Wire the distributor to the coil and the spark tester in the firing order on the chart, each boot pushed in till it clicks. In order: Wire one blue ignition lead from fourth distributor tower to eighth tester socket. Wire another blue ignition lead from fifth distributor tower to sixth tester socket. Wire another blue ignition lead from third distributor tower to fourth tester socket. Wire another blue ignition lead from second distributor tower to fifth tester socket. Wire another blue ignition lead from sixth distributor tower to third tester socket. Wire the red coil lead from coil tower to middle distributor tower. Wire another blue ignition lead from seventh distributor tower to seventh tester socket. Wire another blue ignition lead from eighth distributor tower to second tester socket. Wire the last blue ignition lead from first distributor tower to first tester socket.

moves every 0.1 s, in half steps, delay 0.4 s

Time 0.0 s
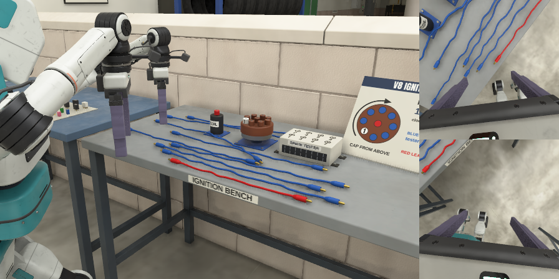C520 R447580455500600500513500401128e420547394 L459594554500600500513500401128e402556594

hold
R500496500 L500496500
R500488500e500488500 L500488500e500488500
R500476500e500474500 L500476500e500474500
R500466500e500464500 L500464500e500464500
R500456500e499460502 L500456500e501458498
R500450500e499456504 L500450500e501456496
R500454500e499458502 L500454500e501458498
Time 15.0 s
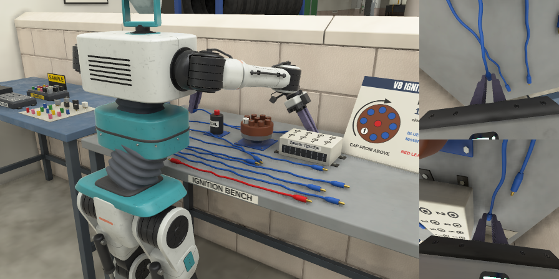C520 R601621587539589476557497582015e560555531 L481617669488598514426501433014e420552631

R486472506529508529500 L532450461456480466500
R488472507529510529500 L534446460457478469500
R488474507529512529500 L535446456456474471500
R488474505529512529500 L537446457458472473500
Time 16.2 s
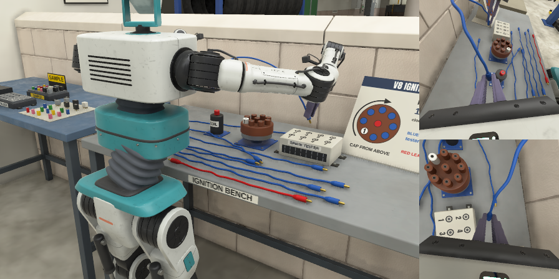C520 R594602590482592536580492559015e573556500 L506582641555572458469471410014e407557633

R517480457513530506500 L562472435513458506500
R521484450513530504500 L564482437515458504500
R524490445513528506500 L565492442518458503500
R527496441512526508500 L564502443519458499500
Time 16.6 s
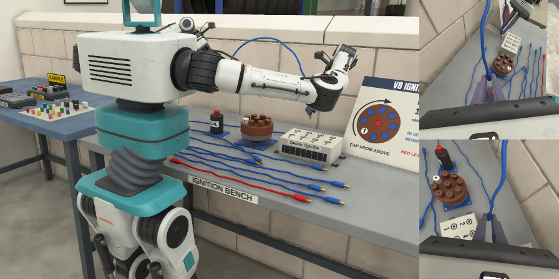C520 R595597585480582553591495541015e574557484 L520572627559577477498473404014e411550633

R528502439512522508500 L563518447522458496500
R527506441510518507500 L560530451525460493500
R528510446509514507500 L556544456524464490500
R524516453507508504500 L552558463520468489500e578512452
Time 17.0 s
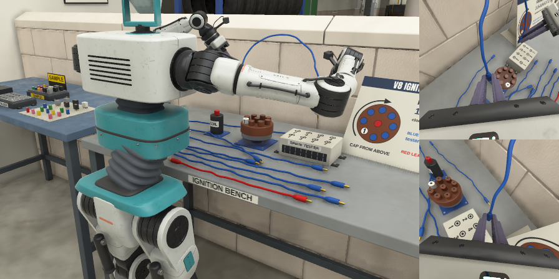C520 R600595573490576564598496519015e571554465 L534570613560580507529486405014e426542630

R521522462504504501500 L544568471512482493500e557522460
R517524470500502500500e494492486 L533570480505494497500e535532473
R509522482 L519560491e514530487
R504516493 L511540497
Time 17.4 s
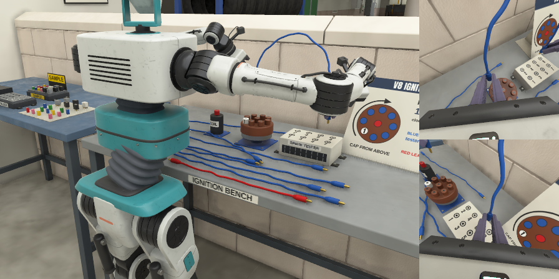C520 R606597561494571570600500508015e567549453 L546580604558572537554499416014e445542620

R499514498 L504522501
R500504500
hold
hold
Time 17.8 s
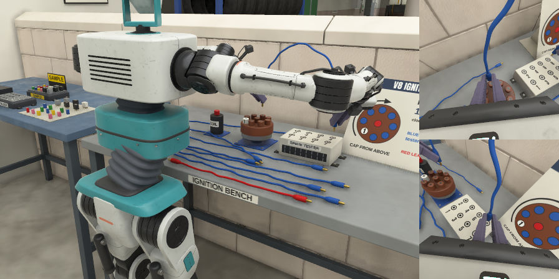C520 R609602557495571571600500508015e566548451 L551592601558571540556501417014e450547616

L500500500
hold
R500504500 L500508500501500498500
R498516499504500501500 L499524498501500496500
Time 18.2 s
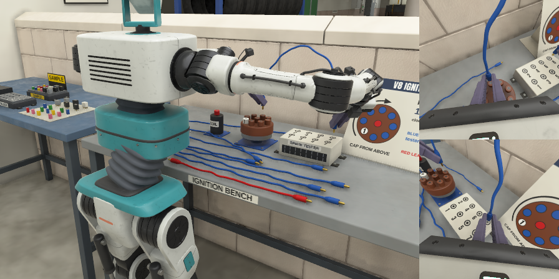C520 R609602557495571570600500507015e566548451 L551593601558571540556500417014e450548616

R498528499 L499534498503500497500
R501528498501500502500 L501532498
R500526500 L500528500
R500530500500500500500 L500530500
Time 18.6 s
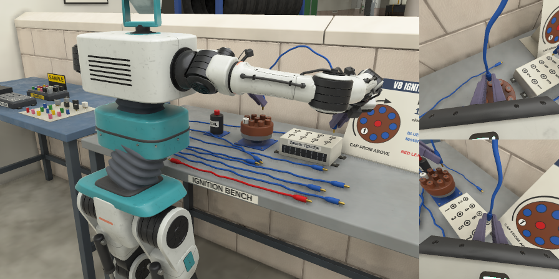C520 R608605557494570571600500508015e566548450 L551597601559570540556500417014e449549616

R501536498 L498538499
R501542498 L500542500498500501500
R500546500 L500548500
L500546500
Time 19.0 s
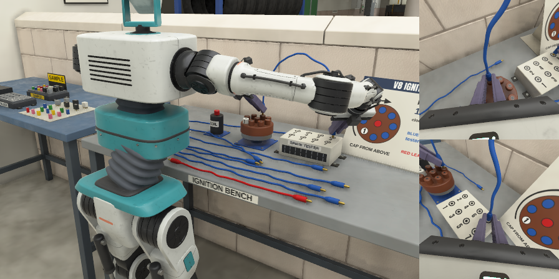C520 R609609557494569572600501508015e566550451 L552601601560568541556500417014e449553615

hold
hold
hold
hold
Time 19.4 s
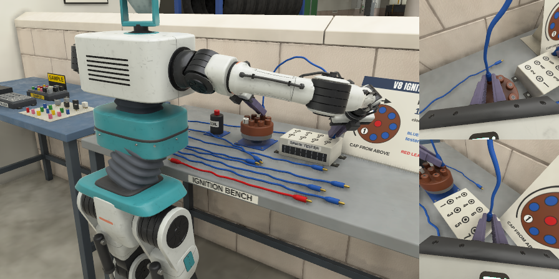C520 R608611557495567574600500507015e566551451 L552603601563565543556500417015e449556615

hold
hold
R501520498496500501500 L498522499496500505500e499494502
R500504500500500500514 L500504500499500502515
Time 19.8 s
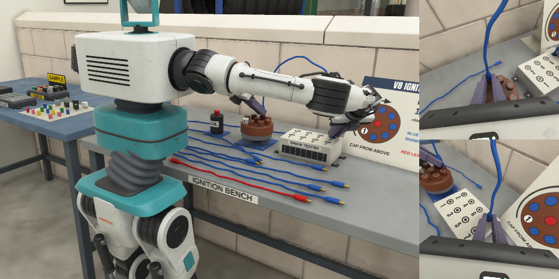C520 R608611557495567574600500507015e566551451 L552603601563565543556500417014e449556615

R500500500500500500506 L500500500499500502506
hold
hold
hold
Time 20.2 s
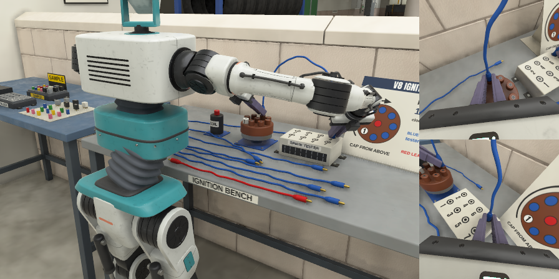C520 R608611557495566575600500507015e566550450 L552603601563564543556500417014e448555616

hold
R501498498 L499500498
R500492492 L493494494
R501484482 L484484489
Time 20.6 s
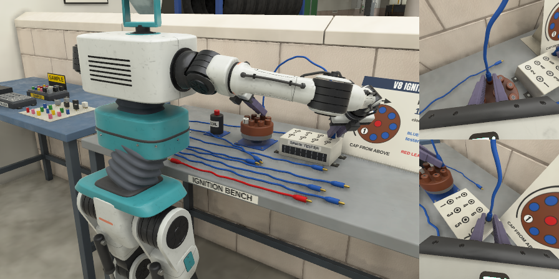C520 R608611557495567574600500507021e565550450 L552603601563565543556500417020e448554616

R503474470 L473472484
R502466463500500500514 L467466478500500500504
R500474471498498499500 L465464477
R498482485497496497500 L464462481
R490468493494494492500 L457450483498502499500
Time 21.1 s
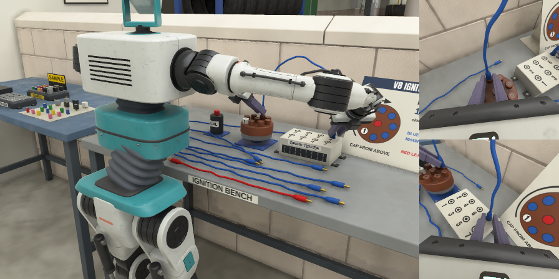C520 R609608554495567574600500507021e564546448 L549601599563565542556500417020e447553617

R479446494489490488500 L446438485496504499500e470464525
R462424508486484484500 L435434496490510499500
R451414525483482480500 L432436512486516498500
R445412540481480480500 L435450531482524497500
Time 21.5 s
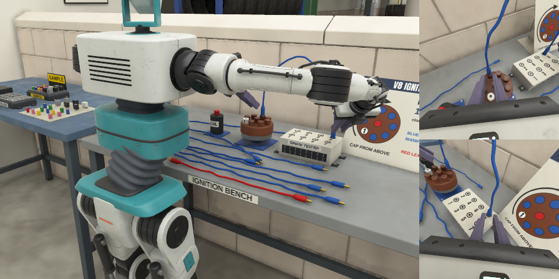C520 R609603549495568573600498509035e562541444 L541592594563565542556499417024e444549620

R443412546481480480500 L441466546480528498500
R443416552481482480500e544548587 L446482557483532501500
R444418557481482480500 L450492565487534502500
R443420561481480480500 L452500572491532504500
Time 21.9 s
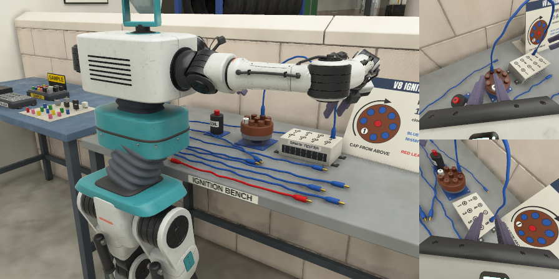C520 R600586552497577564597486521035e564542447 L527578594568567530547492412024e426545630

R441424562481480480500 L454508574496532507500
R442428564479480479500e518454632 L454518574501534513500
R443430567479480479500e504418616 L454526574504532516500e476500497
R445432568477480479500e490398601 L454530572508530517500e484500499
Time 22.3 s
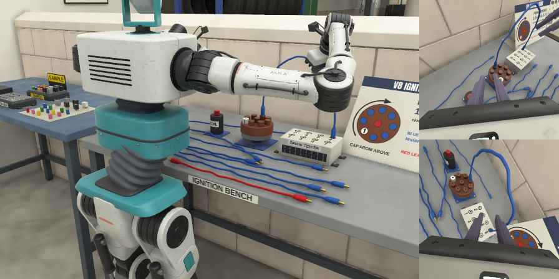C520 R587567564501585553590476537035e573550470 L515574607572570506526481405024e399547634

R447436568477480479500e473388594 L453532570511530520500e496496499
R449440571477478477500e458388590 L453536568514528523500e508492502
R452446574477476477500e441392589 L454538566518524526500
R457456577474476476500e424400592 L453540563518522530500
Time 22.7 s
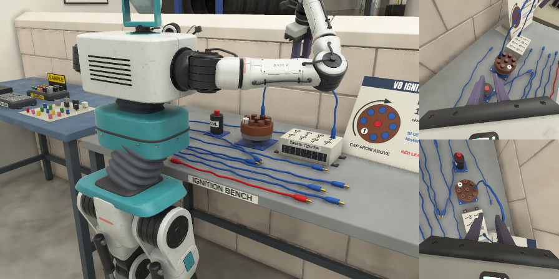C520 R575551578508592539578470554035e574534497 L505578624564576489504483402024e390548634

R463468579472474475500e406410594 L453540563520522533500
R472490577472472475500e401434592 L454542560522520533500
R487514575470472475500e401470592 L454542558521518535500
R505548564471472477500e426508585 L454540553522516538500
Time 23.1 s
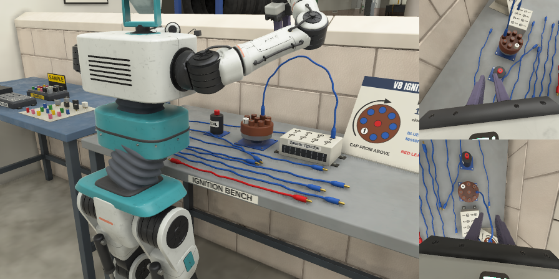C520 R564538593519596523562470572035e561510518 L495586638547587486486492401024e393546634

R521580550472472482500e457538565 L454540551522516538500
R537606531477476485500e494552542 L455540549522514540500
R545618517482480489500e519554520 L455538547521512542500
R548626506485484494500 L454538543521512542500
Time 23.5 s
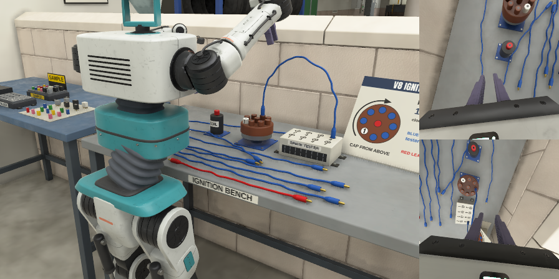C520 R559538610534594505541480589035e540502538 L485595651521598495472501404024e400543635

R548628499489488495500 L454538539521512542500
R545628494491490495500 L454536539521510543500
R543628489492492498500 L457536535521508543500
R541630487496494499500 L460534532519508543500
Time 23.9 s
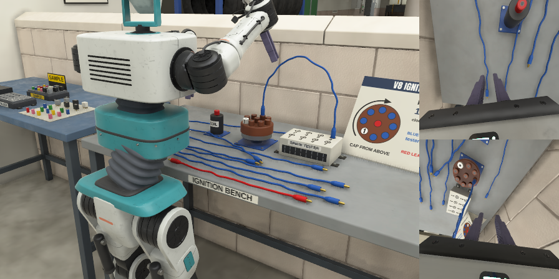C520 R567561615543590496524493597035e541514544 L474604662491599510460505408024e409542634

R537628488498496499500 L463530527518506540500
R528614489 L469526520515504534500
R519594493 L475524516511504526500
R511572497e502532499 L480518511508502521500
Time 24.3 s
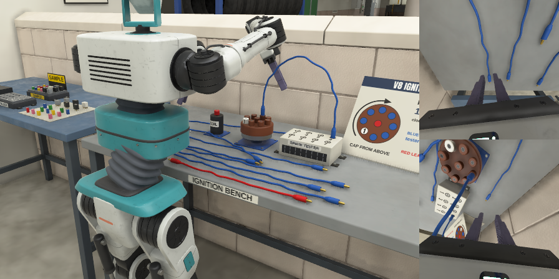C520 R577589614546588492517500598035e549529544 L464612670462589526452504412024e420544632

R505552497e499520502 L488514507506500514500
R502528501 L495508503502500507500
R500508500
hold
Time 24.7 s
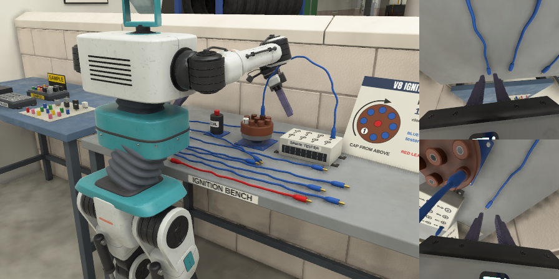C520 R582612612546588492516500599035e551539543 L458617675443574535448501414024e427549629

hold
hold
hold
R513528499 L484522514502502501500
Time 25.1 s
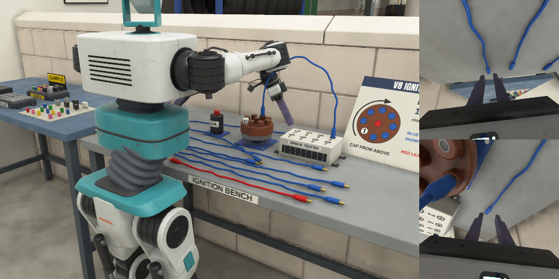C520 R583617612546588492516500599035e551541543 L457619675439571536449500414024e429550628

R526554497499500498500 L468544524
R524558496 L464548523501500502500
R517542499 L472536517
R513528498 L483526510e496506501
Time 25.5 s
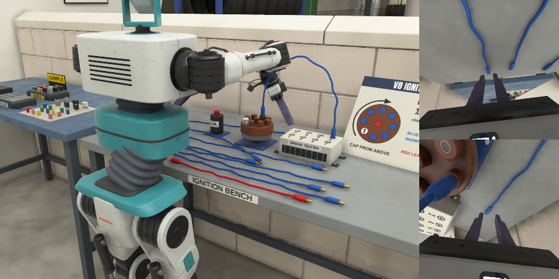C520 R584619612546588493516500599035e551542544 L456620676440571537448500415024e428551628

R511520499 L490516507
L495508505
hold
hold
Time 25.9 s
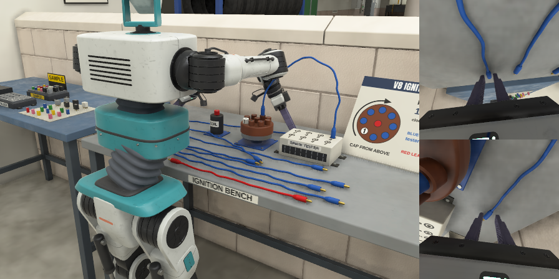C520 R588629611547588492516501599035e549549545 L450628680439570537448500415024e426555629

R502504499500500500465 L498502501500500500476
hold
hold
hold
